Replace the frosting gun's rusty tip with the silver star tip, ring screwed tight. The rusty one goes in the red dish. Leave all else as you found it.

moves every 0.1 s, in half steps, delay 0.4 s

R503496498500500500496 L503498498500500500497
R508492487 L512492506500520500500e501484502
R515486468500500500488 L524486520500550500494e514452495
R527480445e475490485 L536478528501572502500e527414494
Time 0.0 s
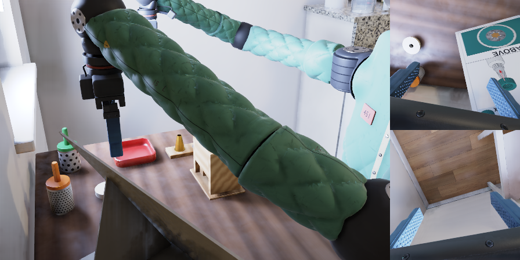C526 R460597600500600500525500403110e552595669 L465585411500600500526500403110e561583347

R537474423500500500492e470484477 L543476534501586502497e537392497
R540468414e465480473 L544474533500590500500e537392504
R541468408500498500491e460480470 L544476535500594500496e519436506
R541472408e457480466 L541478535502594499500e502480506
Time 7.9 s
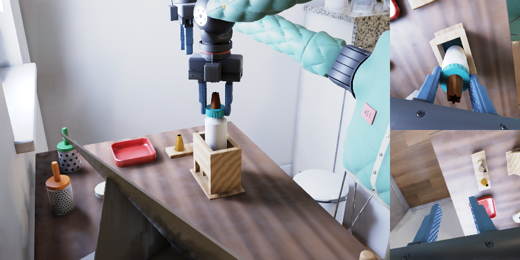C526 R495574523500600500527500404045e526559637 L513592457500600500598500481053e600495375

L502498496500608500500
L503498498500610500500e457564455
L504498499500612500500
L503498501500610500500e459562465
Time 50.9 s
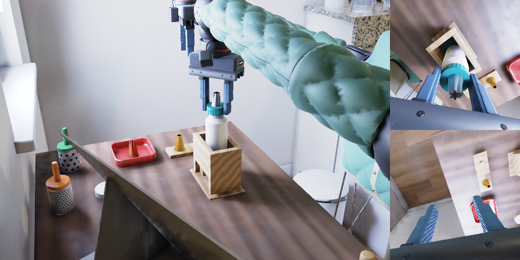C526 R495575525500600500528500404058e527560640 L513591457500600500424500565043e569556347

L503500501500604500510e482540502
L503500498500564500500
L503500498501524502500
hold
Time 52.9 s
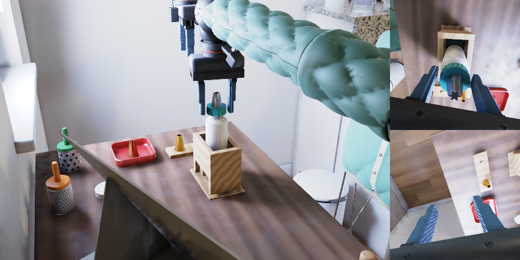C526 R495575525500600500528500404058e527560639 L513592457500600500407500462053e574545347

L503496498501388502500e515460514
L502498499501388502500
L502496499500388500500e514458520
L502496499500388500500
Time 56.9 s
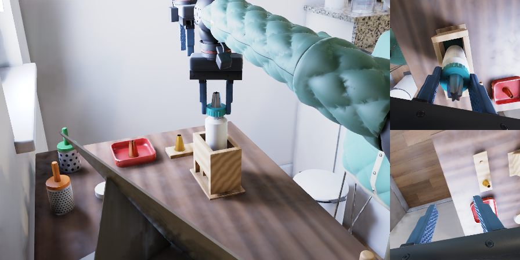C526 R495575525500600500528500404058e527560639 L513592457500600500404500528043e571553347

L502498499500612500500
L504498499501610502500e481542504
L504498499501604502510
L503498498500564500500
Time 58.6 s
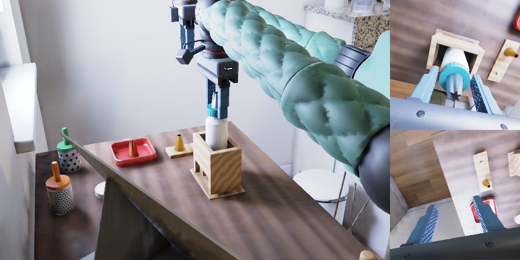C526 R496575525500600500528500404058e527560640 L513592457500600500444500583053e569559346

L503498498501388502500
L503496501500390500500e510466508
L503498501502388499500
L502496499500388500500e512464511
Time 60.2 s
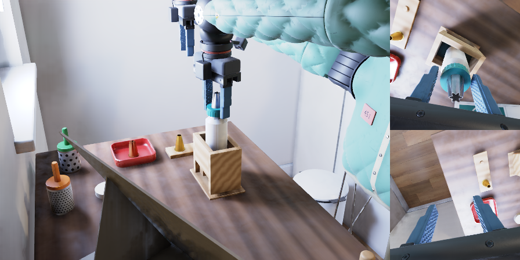C526 R495575525500600500528500404058e527560639 L513592457500600500572500430053e586521355

L503496498
hold
L503498498500500500460
L502498499500500500460
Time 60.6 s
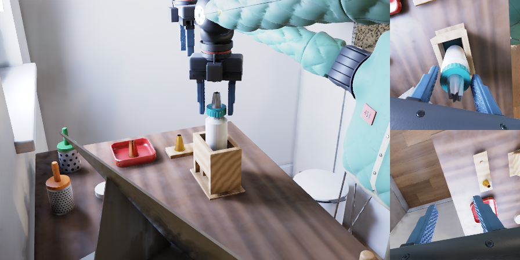C526 R495575525500600500528500404058e527560639 L513592458500600500600500500053e591512360

L503498501500500500460
L503498501500500500490
L502498499500508500490
L503498498500548500490e479526490
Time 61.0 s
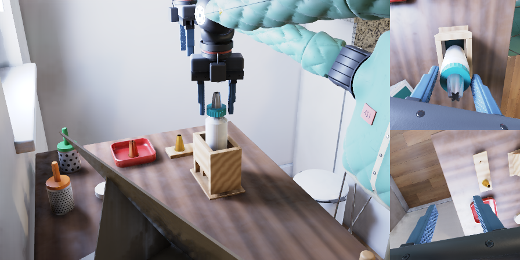C526 R495575524500600500528500404058e527560639 L513592457500600500600500505043e591512360

L503498498500588500500
L503498498500606500500e465558473
L502498499500614500500e464558476
L503498501500614500500
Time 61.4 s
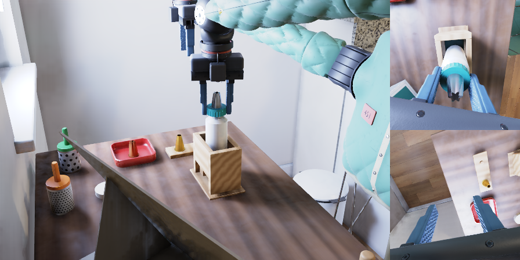C526 R495575525500600500528500404058e527560639 L513592457500600500600500498043e590514359

L503498501500612500500e465558481
L503498501500608500500
L504498499500610500500e469552487
L503498498500612500500
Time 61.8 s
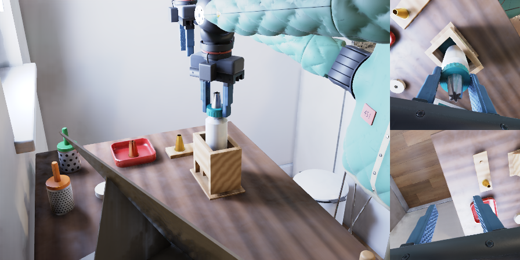C526 R495575524500600500528500404058e527560639 L513592457500600500568500426043e584525353

L503498498500612500500e472550490
L502498499499610498500
L503498501500610500500e471548496
L503498501500610500500
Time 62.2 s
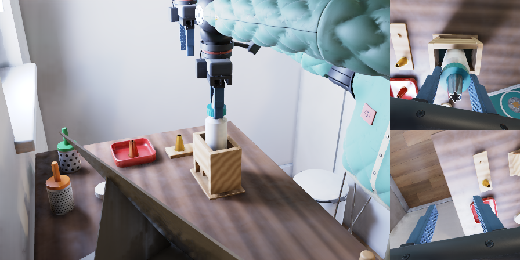C526 R495575525500600500528500404058e527560639 L513592457499600500502500400043e581533350

L503498498500612500500e473548496
L502498499500612500500
L502498499500612500500e478546496
L502498499500612500500
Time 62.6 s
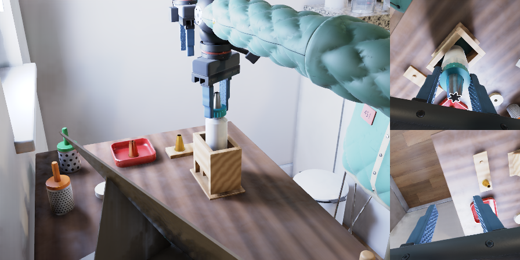C526 R495575525500600500528500404058e527560639 L513593457500600500421500439043e575545347

L503498501500610500500e478542500
L504498499499610503500
L503498498501610502500e480544502
L502498499500612500500
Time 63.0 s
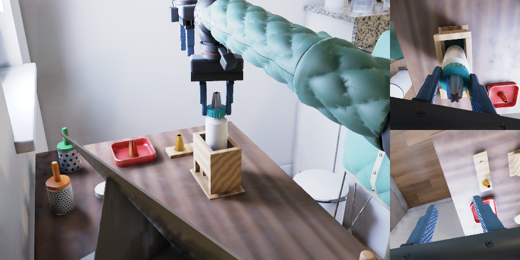C526 R495575525500600500528500404058e527560639 L513593457500600500402500519043e571554346

L502498499500610500500e479542505
L502498499500612500500
L503498498501604502510e483538504
L504498499501562502500
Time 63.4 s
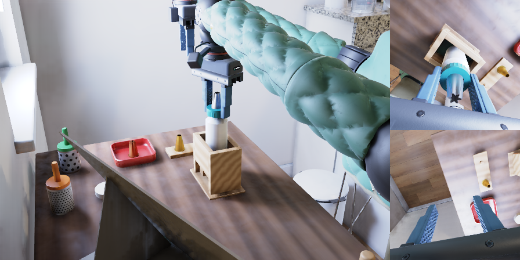C526 R495575525500600500528500404058e527560639 L513593457500600500439500580043e568560346

L504498499500522500500
L502498499
L502498499500492500500
L502498499500452500500
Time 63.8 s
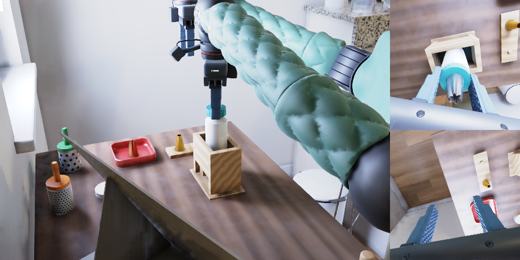C526 R495575525500600500528500404058e527560639 L513593457500600500522500598043e565568346

L503496498500412500500e507478500
L503496498501392502500
L504496499501390502500e512470499
L502498499500388500500
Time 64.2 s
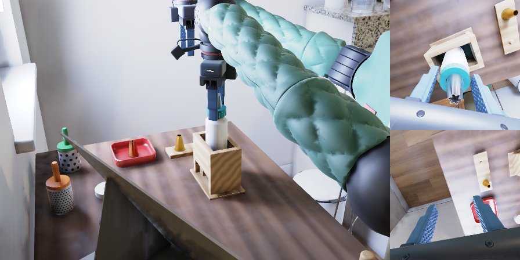C526 R495575525500600500528500404058e527560639 L513593457500600500520500598053e565567347

L502496499500388500500e511466505
L502498499500388500500
L503496498500388500500e512468504
L503496498500388500500
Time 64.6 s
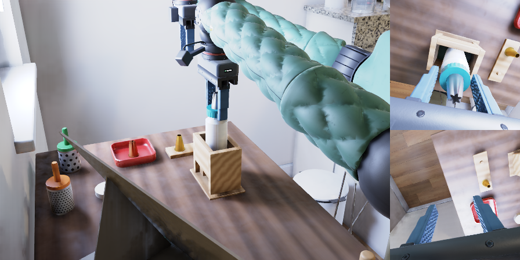C526 R495575525500600500528500404058e527560640 L513593457500600500444500583053e568559346

L503496498501388502500e512466506
L503498501501390502500
L503496501500390500500e511464509
L502498499502390499500
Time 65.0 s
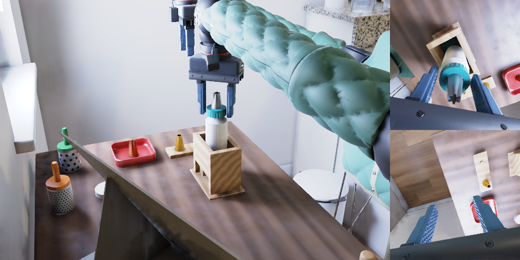C526 R495575525500600500528500404058e527560639 L513593457500600500403500524053e571553347

L503496498501390502500e514464510
L503496498500390500500
L503496498500390500500e513460515
L502498499500390500500
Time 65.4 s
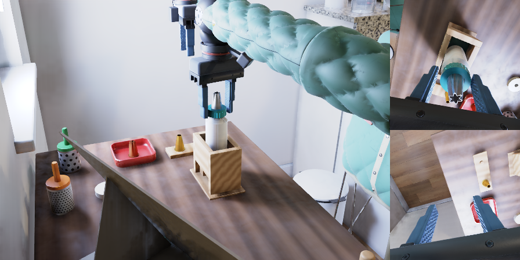C526 R495575525500600500528500404058e527560639 L513593457500600500423500436053e576542348

L502496499501388502500e514460517
L503498498501390502500
L503496498500388500500e515456521
L504498499500388500500
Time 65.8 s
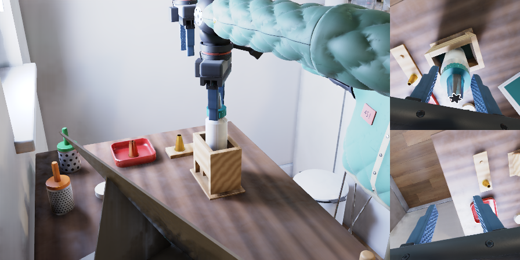C526 R495575525500600500528500404058e527560639 L513593457500600499496499400053e580533351

L503496501501390502500e516454528
L502498499501390502500
L502496496500398500500e516456530
L503496498500436500500
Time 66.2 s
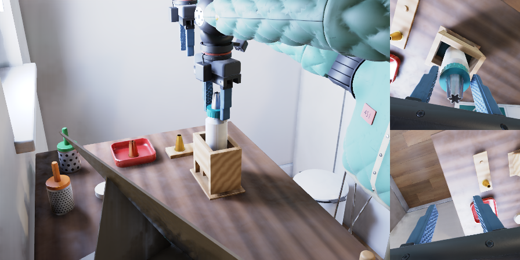C526 R495575525500600500528500404058e527560639 L513593457500600500572500430053e585522355

L502496499501476502500
hold
L503498498500500500460
L504498499500500500460
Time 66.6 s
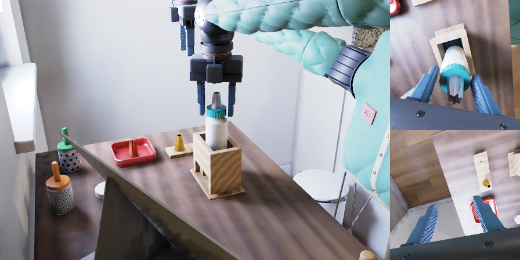C526 R495575525500600500528500404058e527560639 L513593457500600500600500500053e591512360

L503496501500500500460
L502496499500500500490
L502498499500500500490
L503498498500500500490
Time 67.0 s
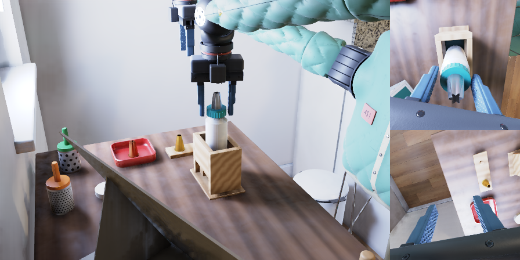C526 R495575524500600500528500404058e527560639 L513593457500600500600500504044e591512360

hold
hold
hold
hold
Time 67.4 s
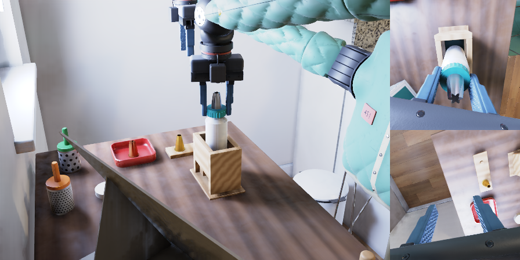C526 R495575525500600500528500404058e527560639 L513593457500600500600500505043e591512360

hold
L503498501500548500500
L503498501500594500500e467552477
L502498499502610499500
L502498499500610500500e464558476
L503498498500612500500
L504498499500612500500e468556481
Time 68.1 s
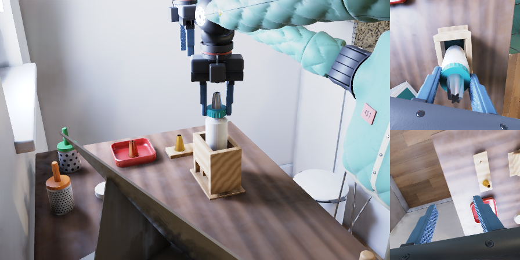C526 R496575525500600500528500404058e527560639 L513593457500600499598500480043e588517357

L503498501500610500500
L503498501500612500500e468552488
L502498499500610500500
L503498498500610500500e472552490
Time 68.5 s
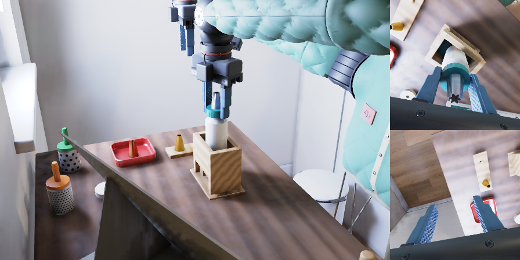C526 R495575525500600500528500404058e527560639 L513593457500600500552500414043e583528352

L503498498500610500500
L503498498500612500500e474550494
L502498499500610500500
L503498501500610500500e474544498
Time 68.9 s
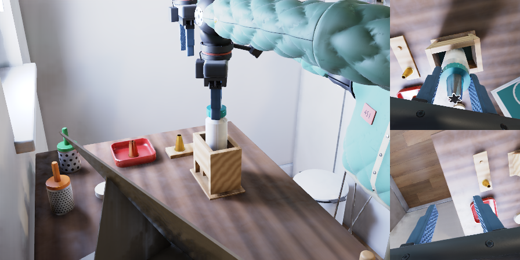C526 R495575525500600500528500404058e527560640 L513593457500600500471500404043e578539349

L503498501500612500500
L503498501498612501500e476544500
L502498499500612500500
L502498499500612500500e477544501
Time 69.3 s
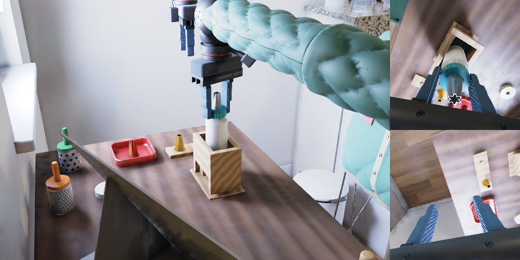C526 R495575525500600500528500404058e527560639 L513593457500600500415500448043e575546347

L503498498501610502500
L504498499501610502500e481540501
L503498498500612500500
L502498499500614500500e479542505
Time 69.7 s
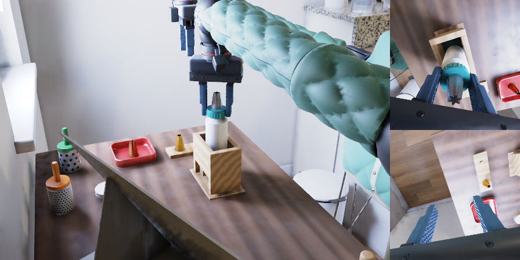C526 R495575525500600500528500404058e527560639 L513593457500600500408500539043e570557346

L502498499500614500490
L503500501500606500490e482542502
L504500499500568500490
L504498499500526500490
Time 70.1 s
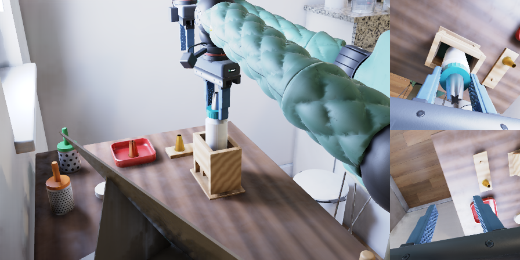C526 R495575525500600500528500404058e527560640 L513593457500600500456500590043e567562346

L502498499500506500490
L502498499501502502490
hold
hold
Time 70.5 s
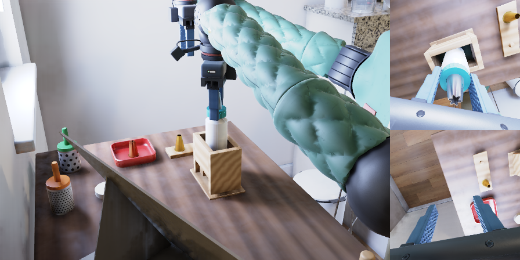C526 R495575525500600500528500404058e527560639 L513593457500600500525500597044e564569347

L502498499500500500519
hold
hold
hold
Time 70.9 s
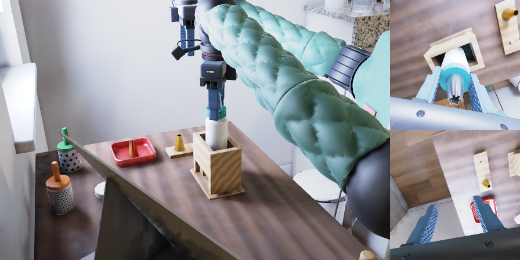C526 R495575525500600500528500404058e527560639 L513593457500600500526500597043e564569347

L504494499500500500503
L504480499e505474504
L503462498500500500506e515446504
L503440498e513446508
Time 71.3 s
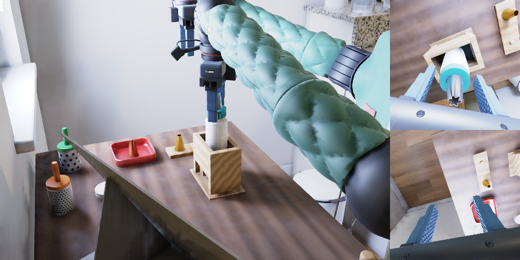C526 R495575525500600500528500404058e527560639 L513593457500600500526500597062e564569347

L504424499501500502506e511448512
L502418499e509450516
L502418499500500500503e511444516
L502438499e507458514
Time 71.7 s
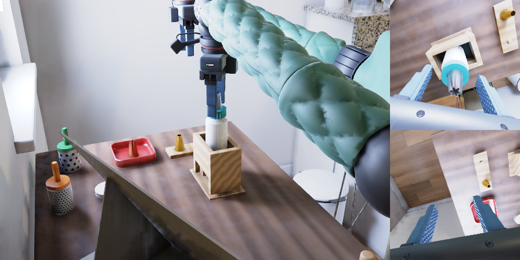C526 R495575525500600500528500404058e527560639 L513588457500600500526500597071e566562347

L504454499e502476511
L503476498
hold
hold
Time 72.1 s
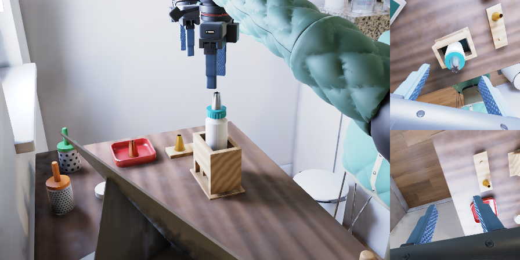C526 R495575525500600500528500404058e527560639 L513572457500600500526500597080e570549349

hold
hold
hold
L504496499
